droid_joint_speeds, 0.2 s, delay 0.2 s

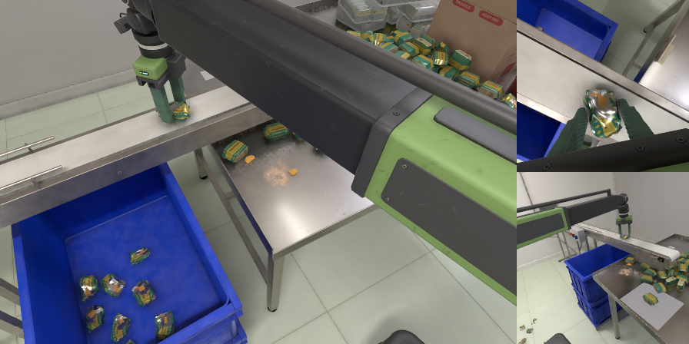R joints -2 346 0 -90 -28, 917 24 844, 1 0 -100, 50 -87 0, 50. Torso joints 600. Camera 361 255 1327, 47 -41 -78, -66 -75 -1

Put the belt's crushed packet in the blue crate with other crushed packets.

[0.00, 0.000, 0.00, 0.00, 0.00, 0.56, 0.039]
